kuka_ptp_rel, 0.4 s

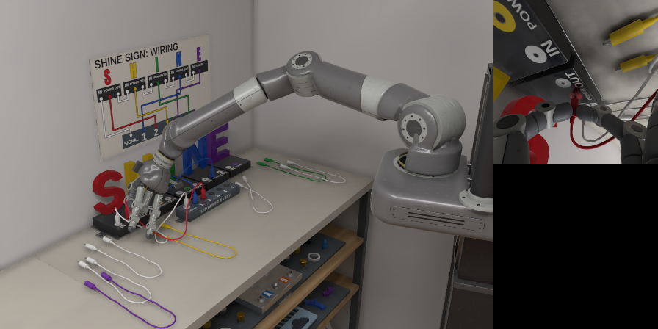R joints 33 80 56 71 130 -32 76, 860 53 54, 47 35 -81, -68 73 -8, 4, tips 0 -17 160, 30 120 161, 0 11 159, -30 125 157. Torso joints 875. Base. Camera 57 1248 804, 31 -86 -40, -94 -34 -1

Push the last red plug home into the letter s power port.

PTP_REL {A1 0.05, A2 -0.14, A3 -0.05, A4 0.21, A5 -0.03, A6 0.09, A7 0.10}
GRIP(17.3)
SET_thumb({thumb_x 0.0, thumb_y -30.9, thumb_z 18.1})
SET_index({index_x 0.0, index_y 1.7, index_z -0.8})
SET_middle({middle_x 0.0, middle_y 46.0, middle_z 28.5})
